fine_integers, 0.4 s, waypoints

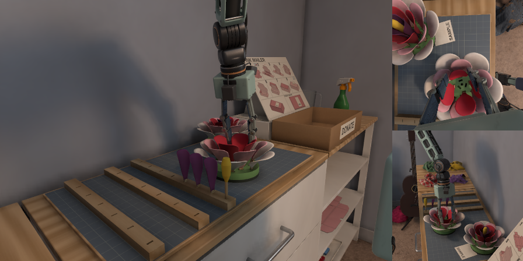R 491 -223 911, 6 -26 -96, -97 -25 0, 57. Base. Camera 75 369 1108, 69 -68 -25, -71 -70 -3
49142,-22334,91135,23433,-18052,3145,5706,0,0,0

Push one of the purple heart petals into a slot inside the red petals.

49140,-22399,91927,23437,-18056,3155,6240,-10,-3,0
